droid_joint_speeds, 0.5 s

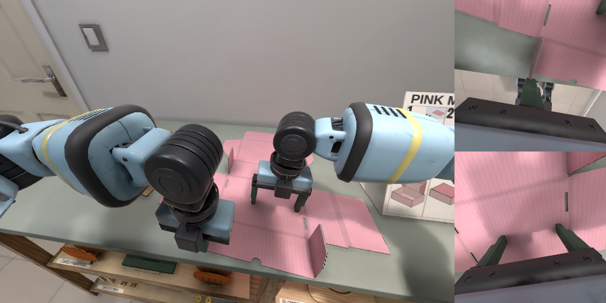R joints 133 25 -98 100 97 -84 79, 507 -82 15, 1 0 -100, -9 -100 0, 100. L joints 127 28 -83 126 98 -95 94, 369 75 48, 0 1 -100, -9 -100 -1, 0. Torso joints 306. Base. Camera 230 10 381, 79 10 -60, 12 -99 0

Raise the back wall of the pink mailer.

[-0.03, 0.01, 0.00, 0.00, -0.02, 0.03, 0.01, 0.09, -0.02, 0.02, -0.02, 0.04, -0.04, 0.01, -0.01, 1.00, 0.000, 0.000, 0.000, 0.000]
